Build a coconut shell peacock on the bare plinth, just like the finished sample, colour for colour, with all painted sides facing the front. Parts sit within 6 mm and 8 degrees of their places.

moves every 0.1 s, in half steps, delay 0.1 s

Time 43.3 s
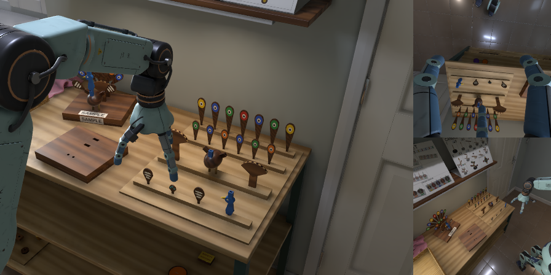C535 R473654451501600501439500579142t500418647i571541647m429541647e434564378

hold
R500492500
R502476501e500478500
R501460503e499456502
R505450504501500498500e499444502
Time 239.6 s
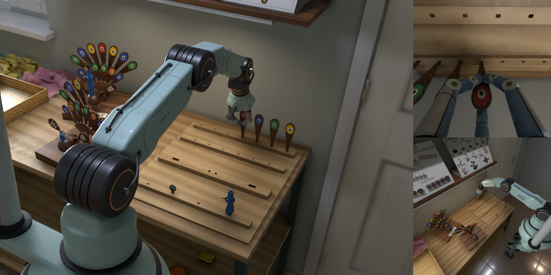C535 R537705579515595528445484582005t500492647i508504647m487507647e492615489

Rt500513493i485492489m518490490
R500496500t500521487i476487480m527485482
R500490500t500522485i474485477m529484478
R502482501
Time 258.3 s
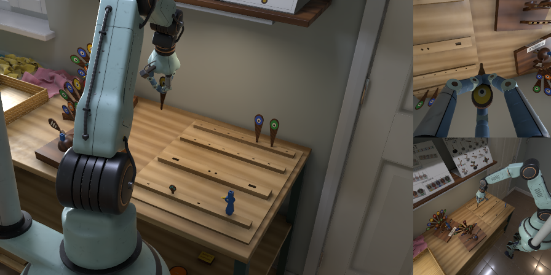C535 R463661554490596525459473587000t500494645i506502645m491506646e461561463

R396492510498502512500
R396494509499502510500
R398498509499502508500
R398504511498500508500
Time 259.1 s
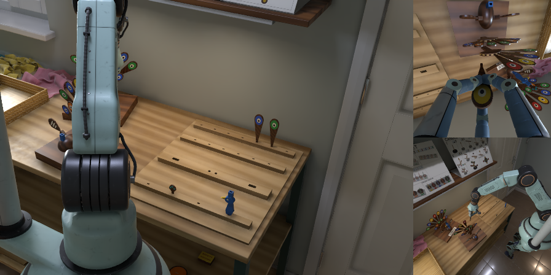C535 R420665559482596523464472589000t500494645i506502645m491506646e445566469

R468530507
R486520504
R497512501
hold
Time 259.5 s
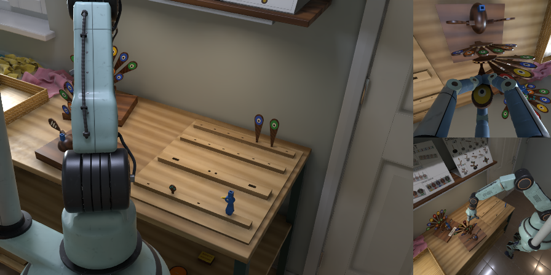C535 R415669560482596523464472589000t500494645i506502645m491506646e443568471

hold
R500500500
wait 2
R499500502
R498502506499502502500
R497504510497502501500
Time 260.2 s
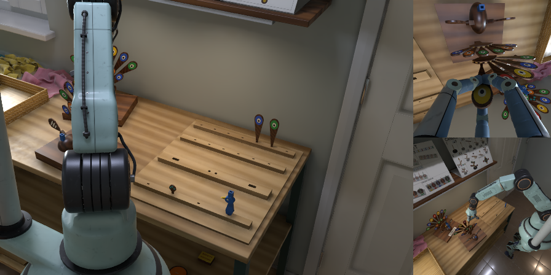C535 R415670561481595523464471589000t500494645i506502645m491506646e443569472

R496506511497502501500
R497504510497502501500
R498506506
R497506503
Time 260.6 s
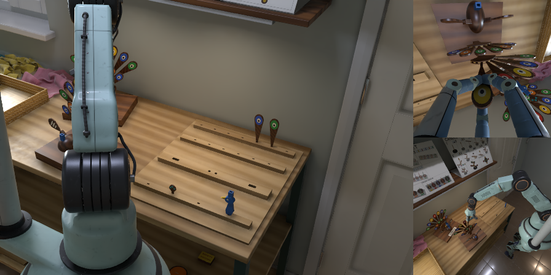C535 R415671563481596521466473590000t500494645i506502645m491506646e442571474

R497506501
R500506500
R500506500
R497506501
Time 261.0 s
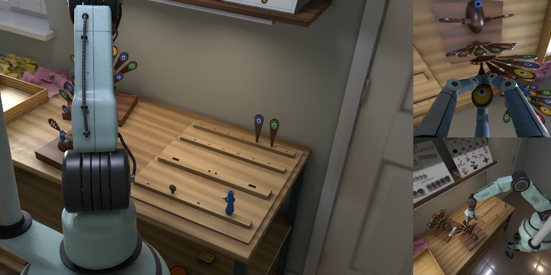C535 R414672563481596522466473590000t500494645i506502645m491506646e442572475

R497506501
R497508501
R497510501
R497510501
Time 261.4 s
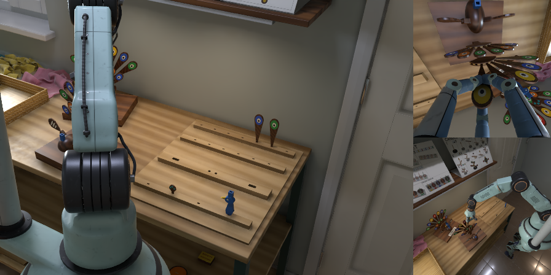C535 R414674563481596522466473590000t500494645i506502645m491506646e442573476

R497508501
R497508501
R499508502
R500506500
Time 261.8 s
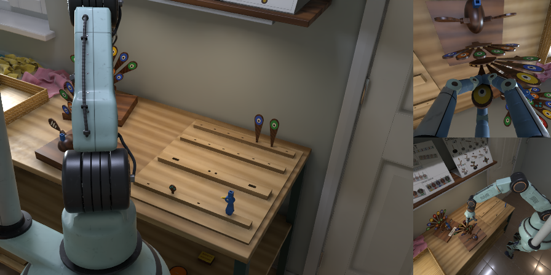C535 R413676564481596522466473590000t500494645i506502645m491506646e441573476

hold
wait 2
Rt500514492i482491487m519488487
Rt500503498i495498497m505497497
Rt500498500i501501500m499501500
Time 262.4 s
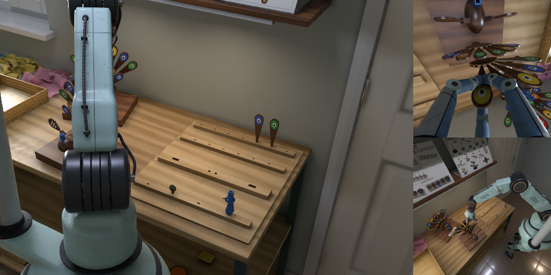C535 R413676564481596522466473590000t500494646i507502646m491506647e441574476

R501500498t500496500i503502500m497502500
Rt500494500i506504500m495503500
R503496497t500482500i516510500m483509499
R514486490t500482501i516511501
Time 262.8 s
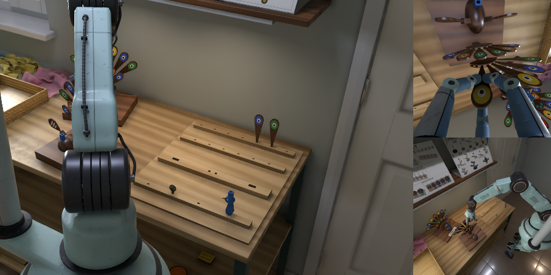C535 R414676563481596522466473590016t500485646i513506646m485510647e442573476

R524476485t500486501m489505500
R534468479m496502500
R539464477t500497500
R545462477
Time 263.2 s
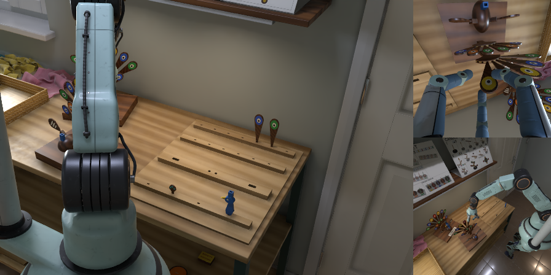C535 R420669559481596522466472590043t500471647i525514647m474515646e445567471

R555466478
R574474484
R593486492
R606496498499498497500
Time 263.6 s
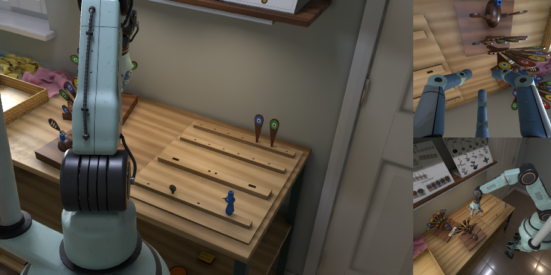C535 R436664555481596522466472590043t500470646i525515647m474515646e452563466

R609504501500498494500
R608512505502496488500
R605518507502496486500
R606522509503496484500
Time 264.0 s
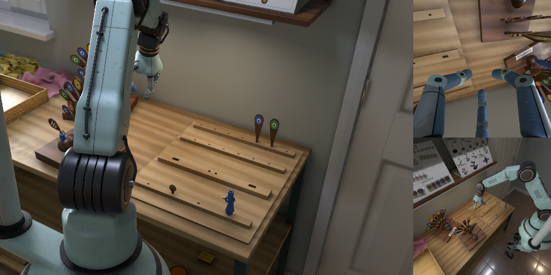C535 R457665556485596522462474589044t500470646i525515647m474515646e459563466

R606526511503496484500
R605528513504494482500
R603528514504494482500
R603524514504496482500
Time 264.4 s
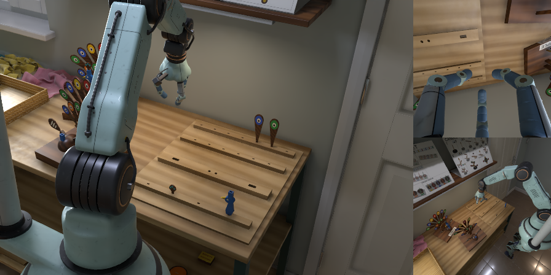C535 R483672559497597524455477586044t500470646i525515647m474515646e468569470

R604524517503496484500
R608524518504494482500
R607522520504494482500
R605520521503496484500
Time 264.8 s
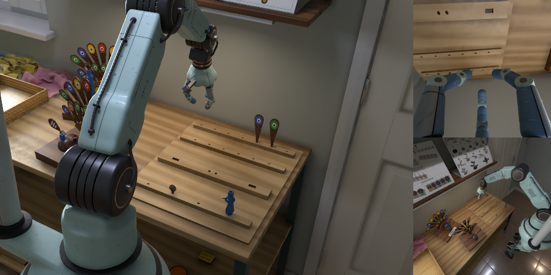C535 R507677563507596526449481584044t500470646i525515647m474515646e477576474

R605518521502498486500
R606518522503498490500
R608516524502498492500
R608518524
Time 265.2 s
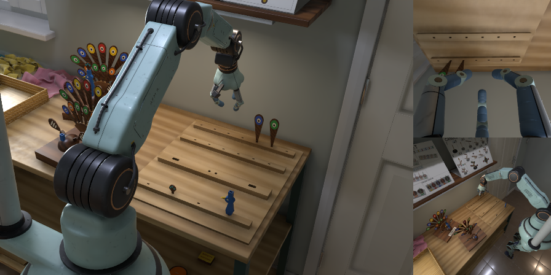C535 R530680567514595527446484582044t500470646i525515647m474515646e487587479

R600520524
R582526520
R558530515
R531528508
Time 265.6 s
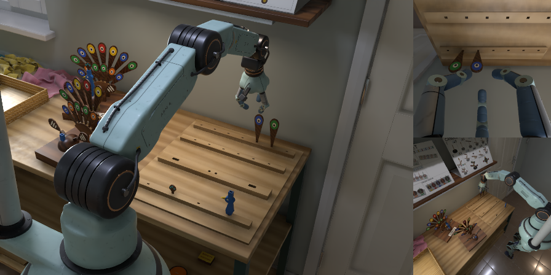C535 R547685571514595527446485582044t500470646i525515647m474515646e495600482

R511522504
R502512501
R500506500
hold
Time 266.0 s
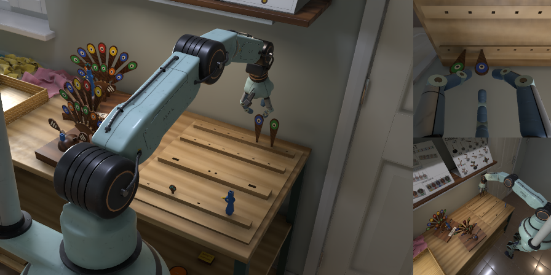C535 R550689572515595528446484582044t500470646i525515647m474515646e497607483

R500500500
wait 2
R500508500t500505500i495497500m504498500
R500518500
R500526500t500505500
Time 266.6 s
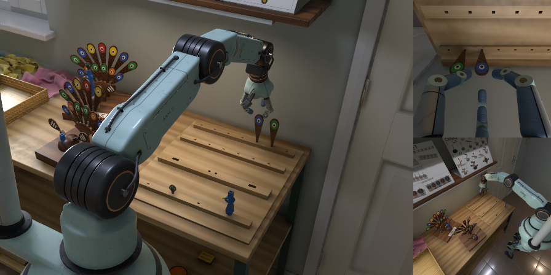C535 R550690572515595528446484582040t500473646i524514647m475514646e497607483

R500530500t500505500i495497500m504498500
R500534500t500505500i495497500m503498500
R500536500t500505500i495497500m503498500
R500534500t500505500i495497499m504498500
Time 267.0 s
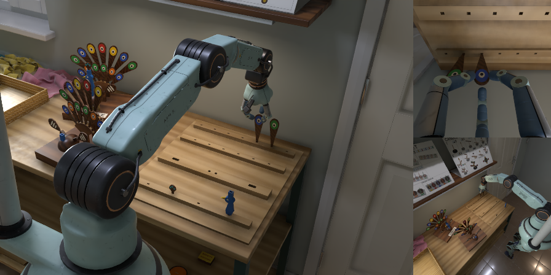C535 R550697572515595528446484582028t500479646i518510647m479512646e498611484

R500534500t500505500i495497499m504498500
R500528500t500505500i495497500m504498500
R500522500t500505500m504498500
R500514500t500505500i496498500m504497500
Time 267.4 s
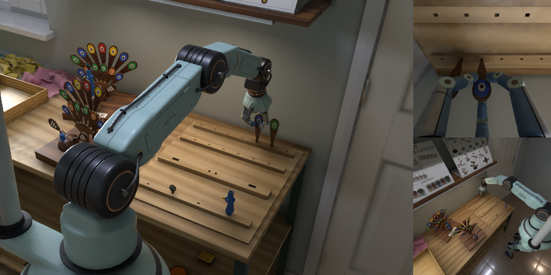C535 R550703572515595528446484582018t500484646i513507646m483510646e498614485

R500510500t500505500i495497500m504497500
Rt500505500m504497500
Rt500505500i496497500m504498500
Rt500505500i495497500m501500500
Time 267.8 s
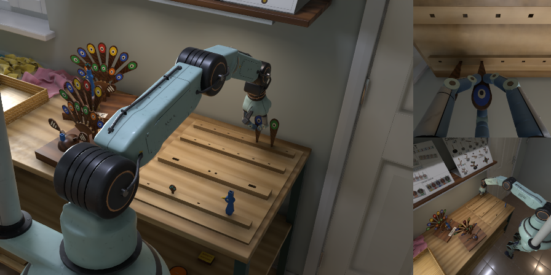C535 R550705572515595528446484582006t500491647i508504647m487507647e499615485

Rt500501499i498499499m502499499
Rt500508495i488493492m512493493
Rt500517489i478488482m523486484
Rt500522485i473485476m528483478
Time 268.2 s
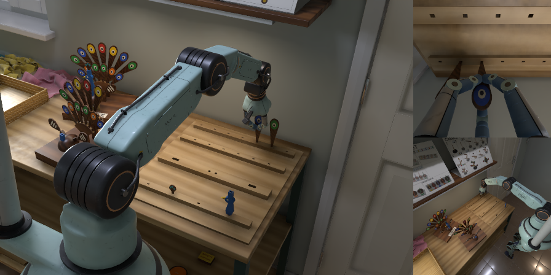C535 R550705572515595528446484582002t500493646i506503646m489507646e499615485

hold
R501496503m527485479
R501490503
R500482500t500520487
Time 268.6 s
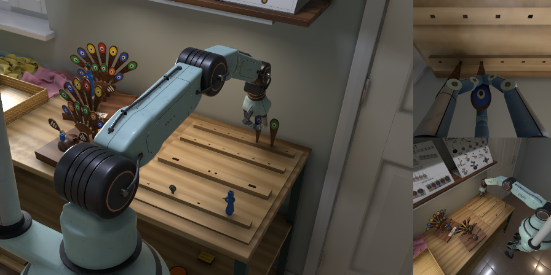C535 R550705572514595527446484582000t500494645i506502646m489505646e499616485

R500474500
R502466501
R502462501
R500466500i474485478
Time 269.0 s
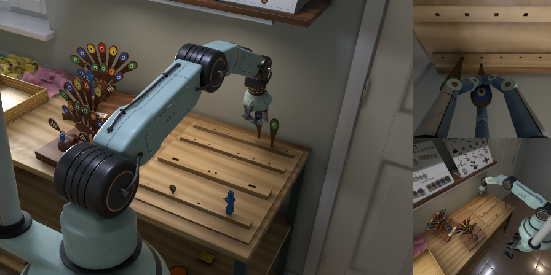C535 R550699572515595528446484582000t500494645i505503645m490505645e498611484

R498474499
R500488500
hold
R500500500
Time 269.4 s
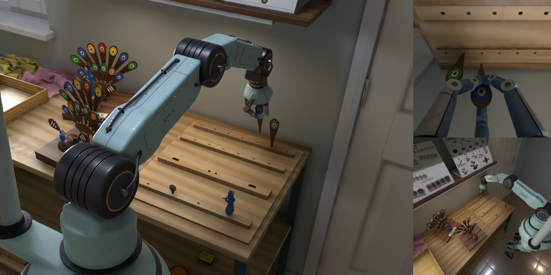C535 R550694572515595528446484582000t500494645i505503646m490505645e498609484

hold
R500496500
R498484499
R492470498
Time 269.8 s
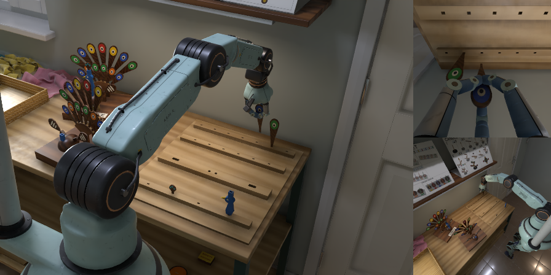C535 R550693572515595528446484582000t500494645i505503646m490505645e498609484

R473462493499500502500
R449462488501500504500
R425466484500500506500
R407470481501500511500
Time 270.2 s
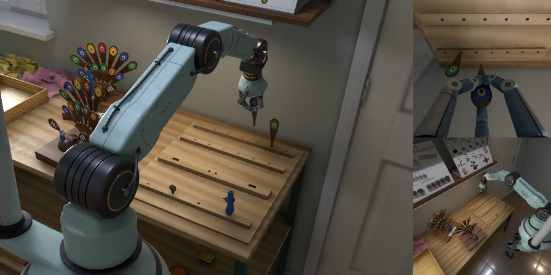C535 R540685570512595528446482582000t500494645i505503646m490505645e492595481

R402472477500500513500
R402474477501498515500
R402476477500498519500
R402476479500500521500
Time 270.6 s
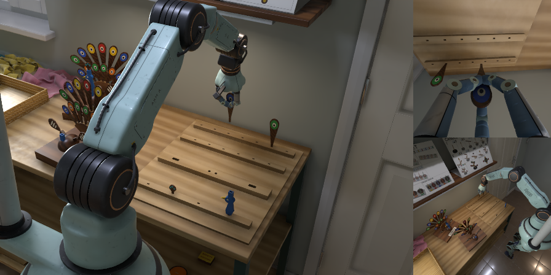C535 R518679565502595530448476582000t500494645i505503646m490505645e484581476

R402476479501500521500
R401476481501498521500
R399476480501498521500
R399476480501498521500
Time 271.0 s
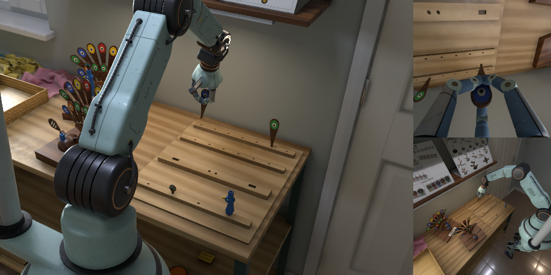C535 R499675561490595531451468581000t500494645i505503646m490505645e479574472

R401478481502498520500
R401480483502500520500
R397482486501500521500
R397484486501498521500
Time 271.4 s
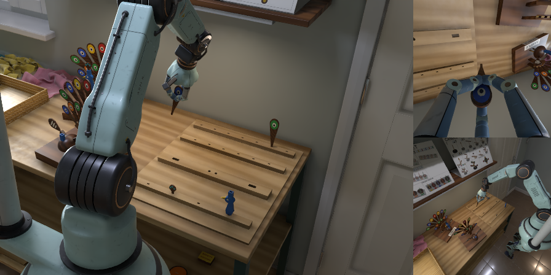C535 R474670556475591533457459580000t500494645i505503646m490505645e470565466

R399490488501498521500
R396492490501498521500
R396498492500498519500
R397502494501500515500
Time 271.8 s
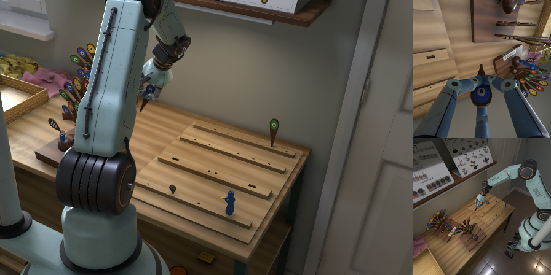C535 R454668554463587533462453580000t500494645i505503646m490505645e465563464

R396506498502500513500
R401512500501498511500
R419520503502498507500
R439526506501500504500
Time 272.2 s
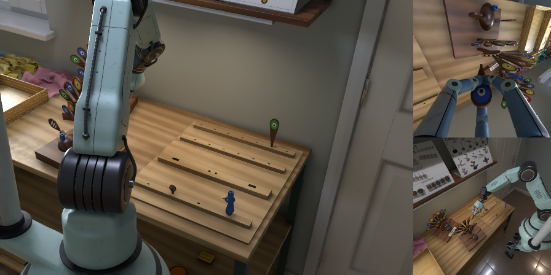C535 R430671554456583534465449579000t500494645i505503646m490505645e457563466

R463524505
R484518505
R494510504
R497504501
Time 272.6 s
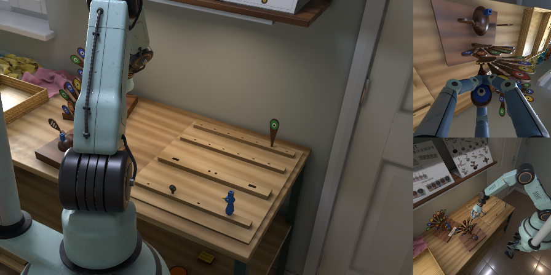C535 R425674555455583534466449579000t500494645i505503646m490505645e455565469

hold
R500500500
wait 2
R499500502
R496502507
R495502509499498502500
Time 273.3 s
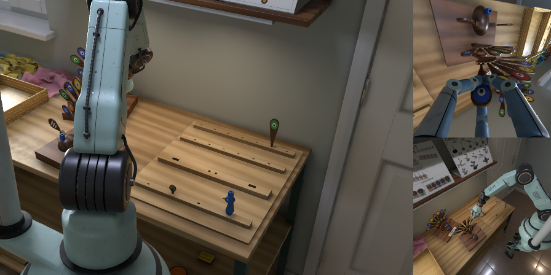C535 R424675556455582534466449579000t500494645i505503646m490505645e454566469

R494500511
R497502510
R496504505
R497506503
